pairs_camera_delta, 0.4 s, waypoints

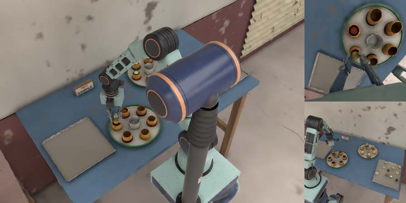R -178 78 1447, 1 67 74, 99 12 -12, 26. Base. Camera 1217, -1 -67 -75

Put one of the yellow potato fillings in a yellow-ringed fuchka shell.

position x=+0 y=+11 z=+13 rotation rx=+0.0 ry=-0.1 rz=+0.0 grip=-1 | base forward=+0 left=+0 turn_left=+0.0
